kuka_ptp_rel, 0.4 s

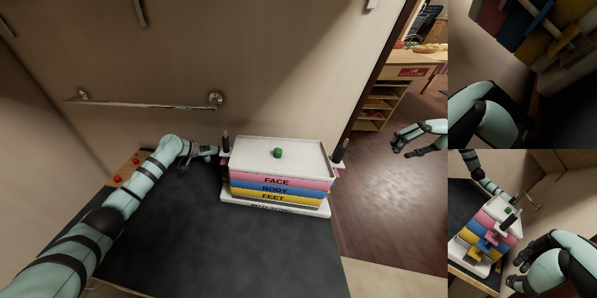R joints 73 64 -24 59 155 -109 -30, 623 -316 197, 5 34 -94, 21 91 35, 14, tips 13 26 105, 18 53 105, 3 53 105. L joints 58 38 -18 66 109 -69 -38, 687 178 18, 22 -32 -92, -44 81 -38, 0, tips 18 -37 68, 14 -40 105, 5 -36 63. Torso joints 132. Base. Head 14 24. Camera 233 21 486, 74 22 -64, 23 -97 -7

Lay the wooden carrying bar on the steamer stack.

R: GRIP(14.3)
L: PTP_REL {A1 -2.25, A2 4.56, A3 1.05, A4 1.93, A5 1.05, A6 -2.14, A7 2.00}
